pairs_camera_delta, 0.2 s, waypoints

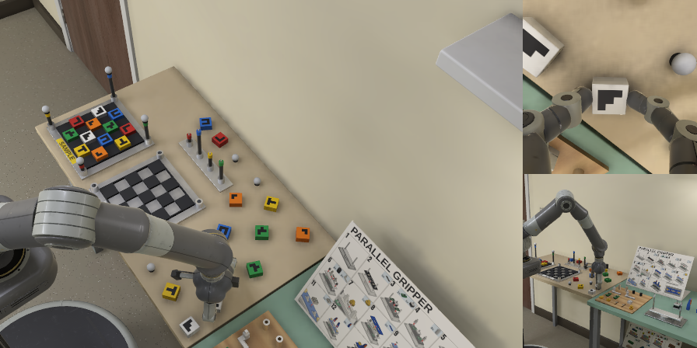R -124 336 1560, -4 57 82, 14 -81 57, 35, tips 0 -31 176, 30 119 161, 0 28 178, -30 119 161. Base. Camera 1476, 5 -61 -79

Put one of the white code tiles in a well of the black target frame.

position x=+0 y=+0 z=+0 grip=-15 thumb thumb_x=+0 thumb_y=+2 thumb_z=-1 index index_x=+0 index_y=-3 index_z=+3 middle middle_x=+0 middle_y=-4 middle_z=-1 ring ring_x=+0 ring_y=-3 ring_z=+3 | base forward=+0 left=+0 turn_left=+0.0
